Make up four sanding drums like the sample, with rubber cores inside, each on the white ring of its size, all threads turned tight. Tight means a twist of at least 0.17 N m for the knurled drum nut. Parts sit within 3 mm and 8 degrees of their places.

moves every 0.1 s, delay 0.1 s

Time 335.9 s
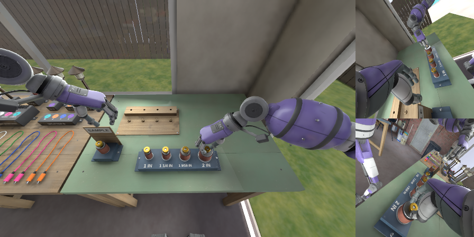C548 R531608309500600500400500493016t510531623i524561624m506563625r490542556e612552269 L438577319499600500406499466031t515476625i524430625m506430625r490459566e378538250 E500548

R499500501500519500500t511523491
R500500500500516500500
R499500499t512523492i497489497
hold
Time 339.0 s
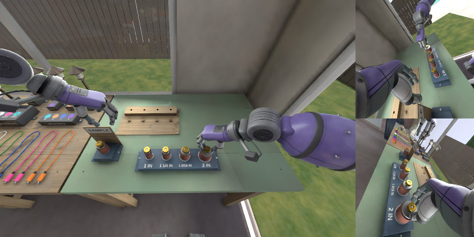C548 R531608310499600501412499548023t512527623i524568625m506562623r490544555e617551262 L438578319499600500406499466031t515476625i524430625m506430625r490459566e378538250 E500548

R500500499500498499500t501499500m500503501r500498504
R500500498499491499500t501499501i500501500m500505502r500497506
R499500497499482500500t502498501m501505502r500498507
R500500498500471500500r500499506
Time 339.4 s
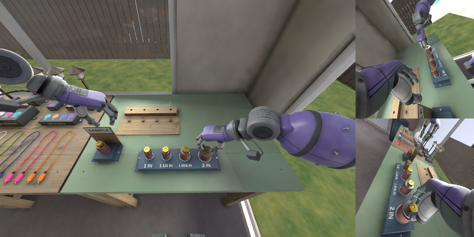C548 R531608309500600500407500536026t514526624i524568625m506566624r490541561e616550263 L438578319499600500406499466031t515476625i524430625m506430625r490459566e378538250 E500548

R500500500500461500500
R500500501500457500500m500501500r500500503
R500500501500456500500
R500500500500457500500r500500501
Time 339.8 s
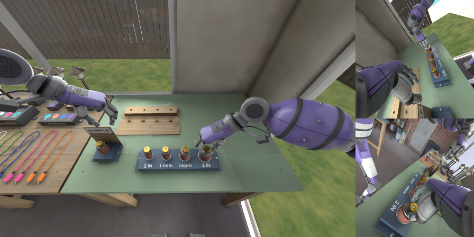C548 R531608309500600500401500484028t515525624i524568625m506568625r490541565e612551270 L438578319499600500406499466031t515476625i524430625m506430625r490459566e378538250 E500548

R499500500500456500500
R499500500500456500500e473501529
R500500500501461500500
R500500500501479499500
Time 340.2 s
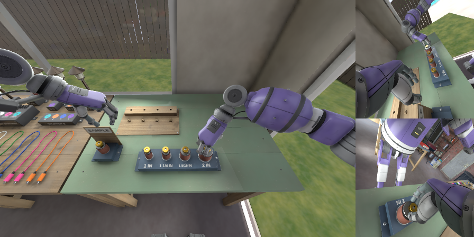C548 R531608309499600500436499423028t515525624i524568625m506568625r490541566e600553284 L438578319499600500406499466031t515476625i524430625m506430625r490459566e379538250 E500548

R500500500500493499500
hold
hold
R500501499t500504500i500497500m500497500
Rt500509500i500492500m500492500
